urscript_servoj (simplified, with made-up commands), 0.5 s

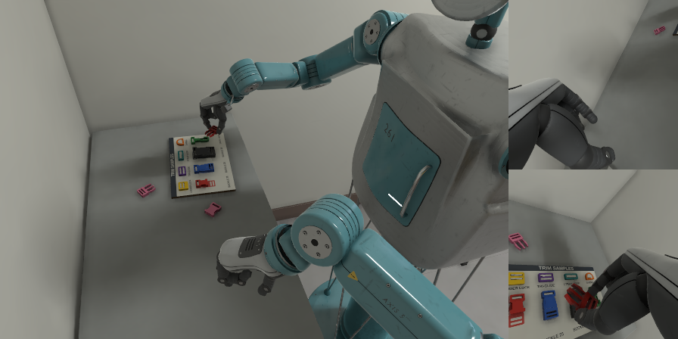R joints 17 47 -13 118 16 -101 71, 441 -411 192, 0 0 -100, 64 -77 0, 11, tips 16 29 124, 15 66 125, 7 45 63. L joints 67 49 -55 114 62 -76 26, 497 178 311, -1 0 -100, -86 51 0, 25, tips 15 -19 124, 15 -75 126, 7 -43 74. Torso joints 368. Base. Camera 580 488 852, -21 -71 -67, -96 27 2
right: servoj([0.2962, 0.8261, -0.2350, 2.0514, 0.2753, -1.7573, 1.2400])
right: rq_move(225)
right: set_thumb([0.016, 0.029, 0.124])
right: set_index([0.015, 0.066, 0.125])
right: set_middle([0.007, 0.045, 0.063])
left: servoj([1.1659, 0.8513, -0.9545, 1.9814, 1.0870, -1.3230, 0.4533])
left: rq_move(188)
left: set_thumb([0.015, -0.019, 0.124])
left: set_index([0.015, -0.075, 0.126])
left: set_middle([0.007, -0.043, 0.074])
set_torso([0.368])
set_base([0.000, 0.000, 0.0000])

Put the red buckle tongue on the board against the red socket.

right: servoj([0.3952, 0.4112, -0.4000, 1.5508, -0.1399, -1.8802, 1.7923])
right: rq_move(255)
right: set_thumb([0.016, 0.045, 0.119])
right: set_index([0.017, 0.050, 0.121])
left: servoj([1.1648, 0.8511, -0.9547, 1.9815, 1.0865, -1.3218, 0.4535])
left: set_index([0.014, -0.075, 0.126])
left: set_middle([0.007, -0.044, 0.073])
